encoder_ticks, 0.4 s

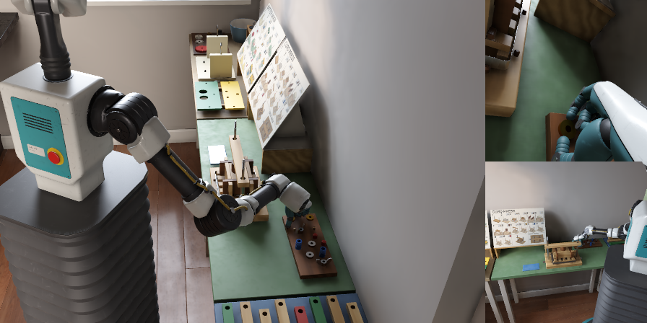R joints 2 39 74 58 -44 -23, 433 -484 12, 4 7 -100, 100 8 4, 14, tips 17 26 106, 18 66 108, 6 44 74, -10 40 66, -22 39 60. Torso joints 440. Base. Camera -898 -841 1195, 76 31 -57, 40 -92 3
2076,2492,2890,2704,1552,1788,14,17,26,106,18,66,108,6,44,74,-10,40,66,-22,39,60,440,0,0,2048

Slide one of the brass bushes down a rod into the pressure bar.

2076,2491,2888,2706,1555,1785,12,17,27,106,18,62,107,6,44,75,-10,40,66,-21,39,59,440,0,0,2048
